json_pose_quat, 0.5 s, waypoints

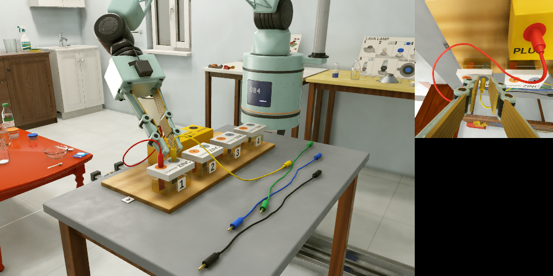R 1001 219 107, 18 68 -71, -97 24 -1, 24. Camera 1572 746 388, -77 -55 -32, -59 81 0
{"arm": {"position": [1.001, 0.219, 0.107], "rotation": [0.305, -0.572, 0.726, 0.230], "gripper": 0.024}}

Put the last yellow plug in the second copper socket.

{"arm": {"position": [0.959, 0.225, 0.127], "rotation": [0.281, -0.692, 0.609, 0.266], "gripper": 0.030}}
